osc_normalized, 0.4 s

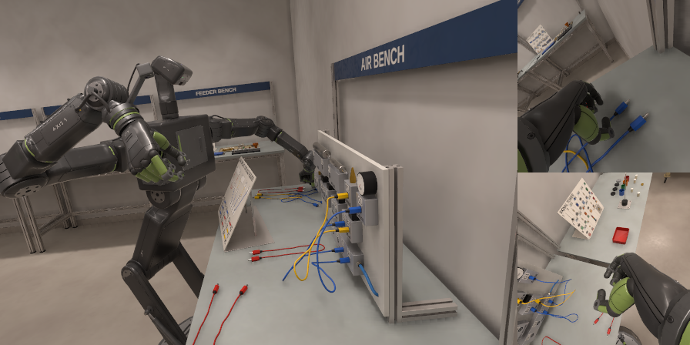R 408 -439 415, 45 54 -72, 45 -83 -34, 14, tips 17 26 106, 17 67 108, 7 43 75, -10 40 66, -21 39 60. L 354 646 24, 2 9 -100, 52 -85 -7, 16, tips 17 -25 106, 17 -68 107, 6 -44 75, -9 -40 66, -21 -39 60. Base. Camera 803 -917 554, -42 87 -25, 91 41 -11

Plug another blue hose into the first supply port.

[0.000, 0.000, 0.000, 0.000, 0.000, 0.000, 0.71, 0.000, 0.000, 0.000, 0.000, 0.000, 0.000, 0.000, 0.000, 0.000, 0.000, 0.000, 0.000, 0.000, 0.000, 0.000, 0.072, 0.005, -0.123, -0.034, -0.016, 0.053, 0.68, 0.000, 0.000, 0.000, 0.000, 0.000, 0.000, 0.000, 0.000, 0.000, 0.000, 0.000, 0.000, 0.000, 0.000, 0.000, 0.000, 0.000, 0.000]
